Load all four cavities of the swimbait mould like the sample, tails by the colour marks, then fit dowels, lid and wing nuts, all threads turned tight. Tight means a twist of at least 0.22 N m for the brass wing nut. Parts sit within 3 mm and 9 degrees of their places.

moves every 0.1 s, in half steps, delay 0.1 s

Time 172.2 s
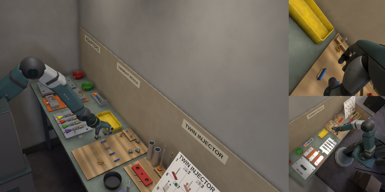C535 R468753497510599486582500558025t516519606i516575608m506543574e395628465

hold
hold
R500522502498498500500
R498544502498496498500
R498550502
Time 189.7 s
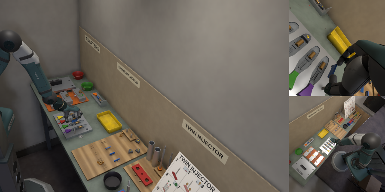C535 R419746519512599488581497558017t518525607i517568608m506545564e362612492

R502548498
R502556498
R501546496500502500500
R499528496
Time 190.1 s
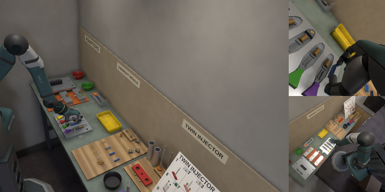C535 R419755518512599488581497558017t518525607i517568608m506545564e371619496

hold
hold
hold
R500512500
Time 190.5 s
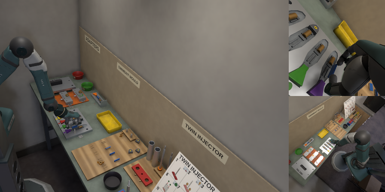C535 R419758518512599488582497558017t518525607i517568608m506545564e372620496

R500524500
R500520500
hold
R498500500
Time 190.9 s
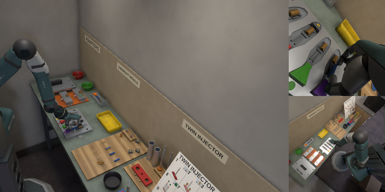C535 R419761518512599488582497558017t518525607i517568608m506545564e375623497

hold
hold
R500500502
R499500504500498500500
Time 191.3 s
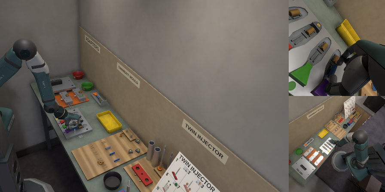C535 R419761518512599488582497558017t518525607i517568608m506545564e375623497

R499502504
R500504500
R500506498
R500506500
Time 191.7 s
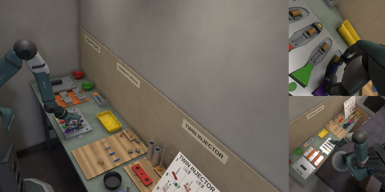C535 R419761518512599488581497558017t518525607i517568608m506545564e375623498

R500504500
hold
hold
R500500500
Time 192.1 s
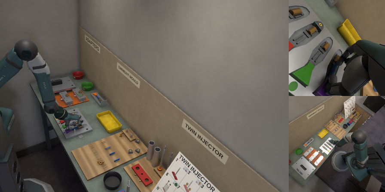C535 R419762518512599488581497558017t518525607i517568608m506545564e376624498

Rt499503499
Rt499501499i500498499
Rt500499500i500501500
Rt500497500i500502500
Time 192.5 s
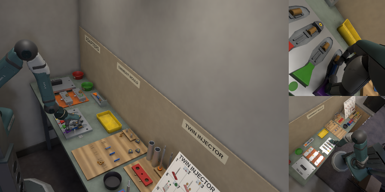C535 R419762518512599488581497558017t517525606i517568608m506545564e376624498

Rt500495501i500505500
Rt500496500
hold
Rt500497500
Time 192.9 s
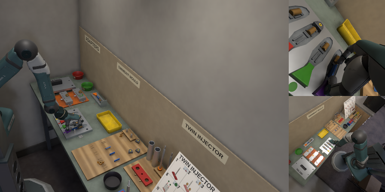C535 R419762519512599488581497558022t517522606i517573608m506545564e376624498

hold
R498494500t500497501
R498486500t500495501i500502500m500500501
R499478484502508502500t499494501i499502500m500499505
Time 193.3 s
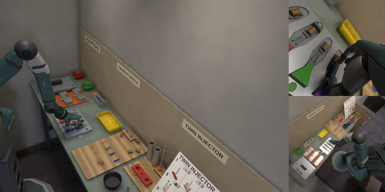C535 R419761519512599488581497558023t517521606i517573608m506545564e376624498

R501474457505520505500m500499507
R522474438509532506500t498496500m500499507
R553478431512540508500t499501500m500500505
R584486443510538508500t500503499
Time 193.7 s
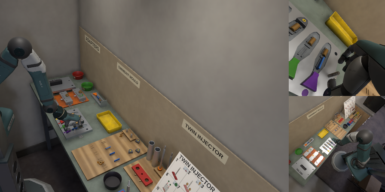C535 R424756508506600493592498540028t516516607i516575608m506543572e373619490

R607490463508528507500
R614492478507522503500m500500501
R613492484507518503500
R598492487504514501500
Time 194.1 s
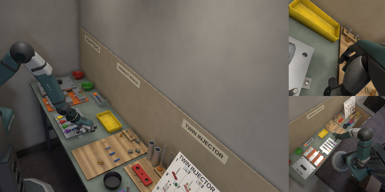C535 R446754503501600498597500523026t517519606i516575608m506543574e379623486

R575494488502510502500
R545496492502506500500
R518498496
hold
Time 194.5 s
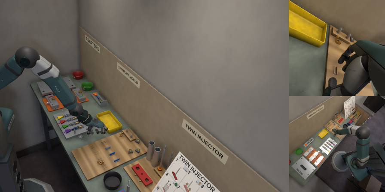C535 R457753501500600499598501518026t517519606i516575608m506543574e382626485

hold
hold
B500500504
R500500500 B500500516
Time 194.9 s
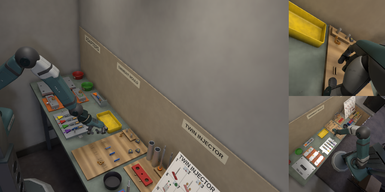C535 R457753501500600499598500518026t517519606i516575608m506543574e382626485

B500500533
R498500502 B500500549
B500500561
B500500569
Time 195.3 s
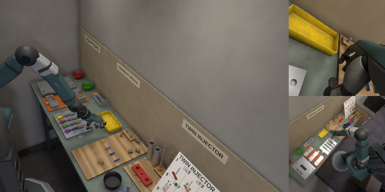C535 R450753518500600499595500531026t517519606i516575608m506543574e378626492

R500500500 B500500572
B500500571
B500500566
B500500558
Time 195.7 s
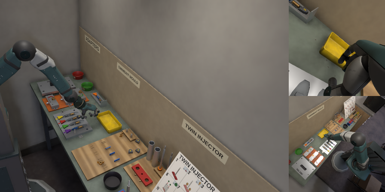C535 R437753540500600499588500547026t517519606i516575608m506543574e373626500

B500500545
B500500529
R500500500 B500500513
R502500498 B496500502
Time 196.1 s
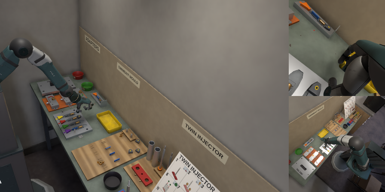C535 R427753553500600499582500558026t517519606i516575608m506543574e367626506

B488500499
B478500499
B469500499
B460500499
